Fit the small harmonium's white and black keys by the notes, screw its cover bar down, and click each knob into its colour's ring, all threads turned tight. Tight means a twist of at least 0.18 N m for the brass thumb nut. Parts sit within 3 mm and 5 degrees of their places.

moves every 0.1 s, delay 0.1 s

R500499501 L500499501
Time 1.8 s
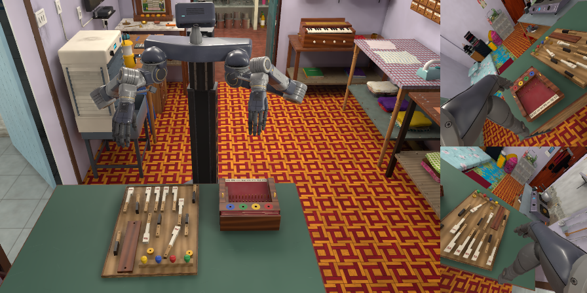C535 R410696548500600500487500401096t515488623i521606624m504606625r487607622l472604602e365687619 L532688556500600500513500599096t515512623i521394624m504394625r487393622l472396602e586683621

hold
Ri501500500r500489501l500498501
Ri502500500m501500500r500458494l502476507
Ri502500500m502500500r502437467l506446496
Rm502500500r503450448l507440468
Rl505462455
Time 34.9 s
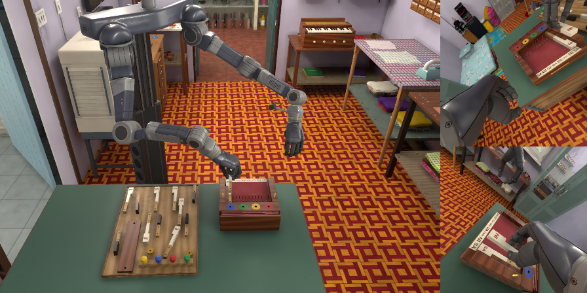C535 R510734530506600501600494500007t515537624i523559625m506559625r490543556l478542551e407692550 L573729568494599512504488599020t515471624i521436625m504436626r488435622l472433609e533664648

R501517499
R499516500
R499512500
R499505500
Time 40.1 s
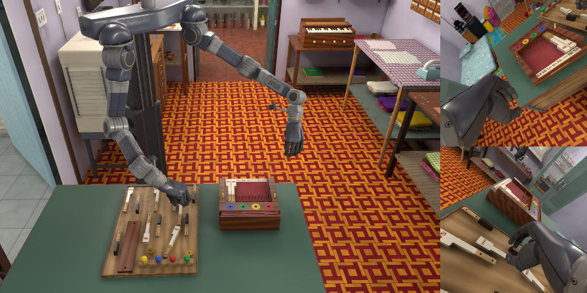C535 R458753512507600500600493502020t515529624i524565625m506564626r490540566l478539560e388700573 L573729568494599512504488599020t515471624i521436625m504436626r488435622l472433609e533664648

R499500501
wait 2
R499505501
R499510501
R500511500
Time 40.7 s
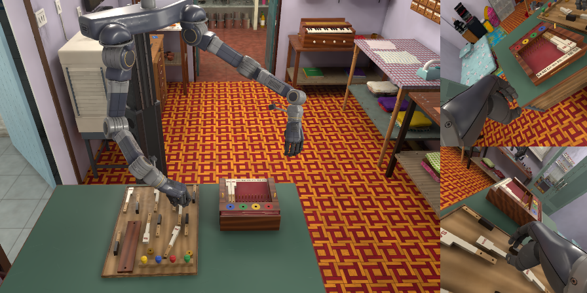C535 R458754512507600500600493502020t515529624i524565625m506564626r490540566l478539560e388700573 L573729568494599512504488599020t515471624i521436625m504436626r488435622l472433609e533664648

R500510500
R499510500500501500500
R499509501
R499510502
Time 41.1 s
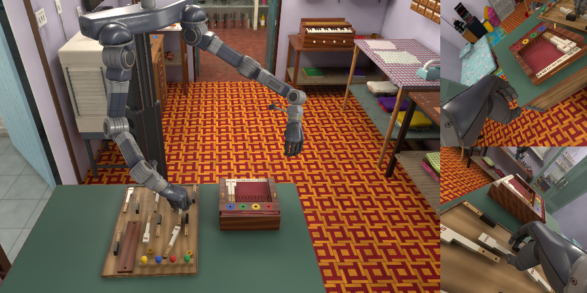C535 R458759511507600500600493502020t515529624i524565625m506564626r490540566l478539560e388700572 L573729568494599512504488599020t515471624i521436625m504436626r488435622l472433609e533664648

R499510501
R499509501
R499506500
hold
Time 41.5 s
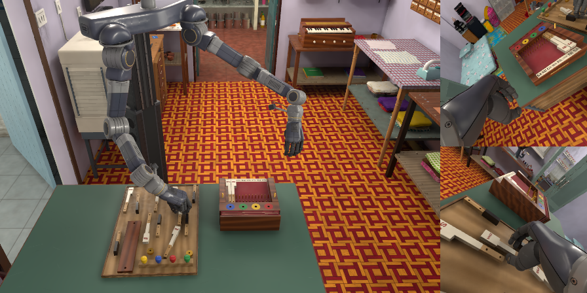C535 R458764512507600500600493502020t515529624i524565625m506564626r490540566l478539560e389700572 L573729568494599512504488599020t515471624i521436625m504436626r488435622l472433609e533664648

hold
hold
Rt500505500i500495500m500494500
R500500501
Rt500505500i500495500m500494500
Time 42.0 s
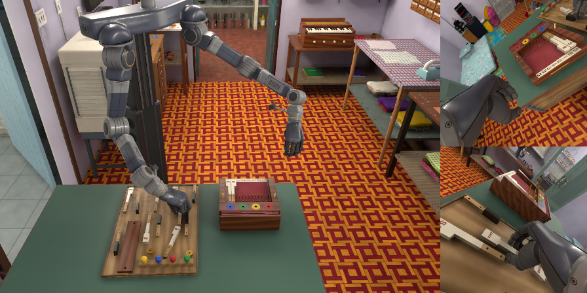C535 R458764512507600500600493502015t515532624i524562626m506561626r490540566l478539560e389700572 L573729568494599512504488599020t515471624i521436625m504436626r488435622l472433609e533664648

Rt500504500i500495500m500494500
Rt500499500i500495500m500499499
Rt500499500i500494500
Rt501506498i500498499m500496498
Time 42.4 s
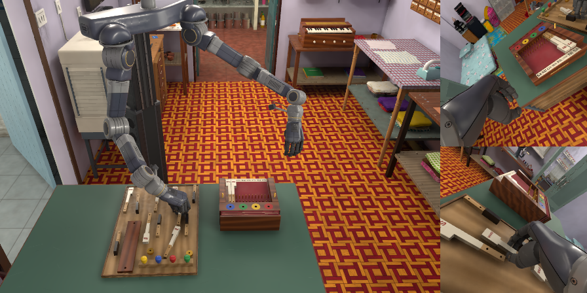C535 R458764512507600500600493502010t515533625i524557626m506557626r490540566l478539560e389700572 L573729568494599512504488599020t515471624i521436625m504436626r488435622l472433609e533664648

Rt501512497i499498498m500494498r500500498l501500498
Rt502516496i499497498m500493498r500500497
Rt501514496i499495498r500500497l501500497
R499498501m499493497r500500497
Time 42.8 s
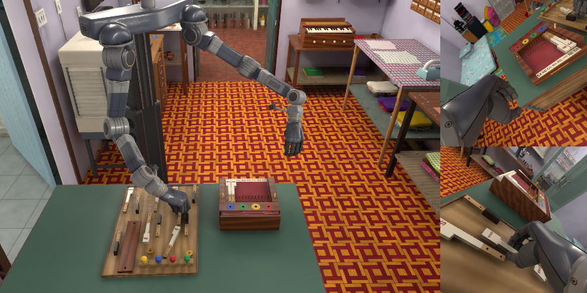C535 R458765512507600500600493502008t515535624i524558625m507557626r490540564l479539558e389700572 L573729568494599512504488599020t515471624i521436625m504436626r488435622l472433609e533664648

R499497501r500500497l501500498
R499493501r500500497l500500498
R499487501
R502479501m500492497r500500497l500500498e497498497
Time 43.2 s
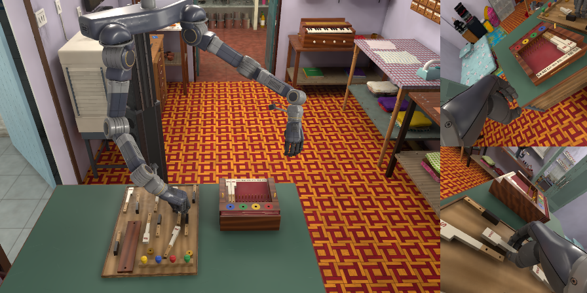C535 R458762512507600500600493502007t515535624i524558625m506557626r490540560l479539555e389700572 L573729568494599512504488599020t515471624i521436625m504436626r488435622l472433609e533664648

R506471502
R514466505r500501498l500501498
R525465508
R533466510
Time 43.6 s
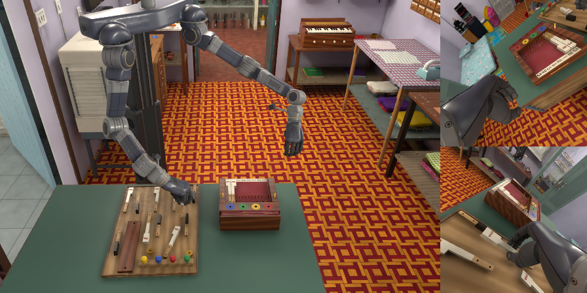C535 R463750513507600500600493502007t515535625i524557625m507557626r491540558l479540553e388700572 L573729568494599512504488599020t515471624i521436625m504436626r488435622l472433609e533664648

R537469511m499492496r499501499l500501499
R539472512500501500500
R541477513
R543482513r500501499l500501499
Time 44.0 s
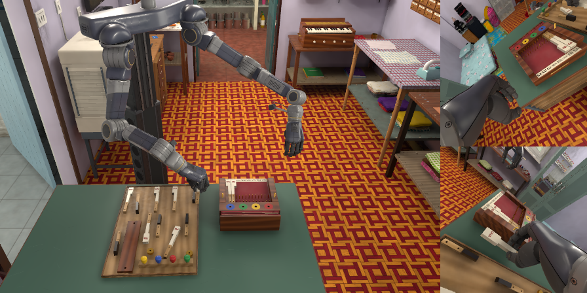C535 R480737517506600500600494501007t515535625i524557625m507556626r490541557l478541552e390698563 L573729568494599512504488599020t515471624i521436625m504436626r488435622l472433609e533664648

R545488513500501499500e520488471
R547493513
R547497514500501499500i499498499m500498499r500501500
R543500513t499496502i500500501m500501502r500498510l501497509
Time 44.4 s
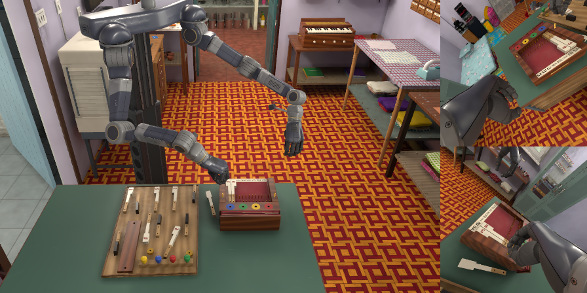C535 R501732522507600500600493500000t516543622i523553624m506551623r490542556l478542551e399693551 L573729568494599512504488599020t515471624i521436625m504436626r488435622l472433609e533664648

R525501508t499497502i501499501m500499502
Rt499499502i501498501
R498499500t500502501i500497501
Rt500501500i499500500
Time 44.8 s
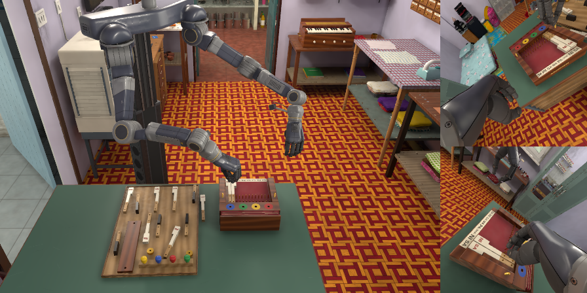C535 R510733524507600500600493500000t515540624i524552625m506551625r490540566l479539560e407690547 L573729568494599512504488599020t515471624i521436625m504436626r488435622l472433609e533664648

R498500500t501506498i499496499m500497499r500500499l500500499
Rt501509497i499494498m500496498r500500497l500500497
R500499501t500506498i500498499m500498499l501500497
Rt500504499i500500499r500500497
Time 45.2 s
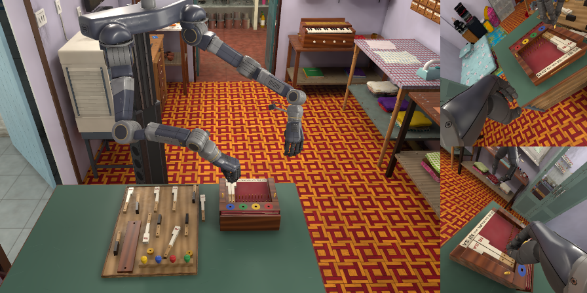C535 R510733524507600500600493500000t515541624i523549625m506550625r490540564l479539558e407690547 L573729568494599512504488599020t515471624i521436625m504436626r488435622l472433609e533664648

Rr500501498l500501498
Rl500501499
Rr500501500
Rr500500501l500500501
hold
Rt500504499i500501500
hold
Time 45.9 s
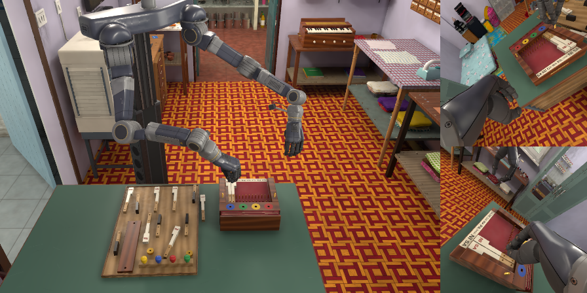C535 R510732524507600500600493500000t515540625i523548625m506550625r490541563l478540557e407690547 L573729568494599512504488599020t515471624i521436625m504436626r488435622l472433609e533664648

hold
Ri501501500
hold
hold
Rt500503499m500499500r500500501
Rl501500501
hold
Ri500502500r500500501
hold
hold
Rt500504499m500499499
hold
hold
hold
Rr500500499
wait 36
Ri500501500
hold
hold
hold
hold
hold
hold
hold
Ri501501500
hold
hold
hold
hold
R491501500r500500501
R482503499500499500500t500501499i500504501m500501500
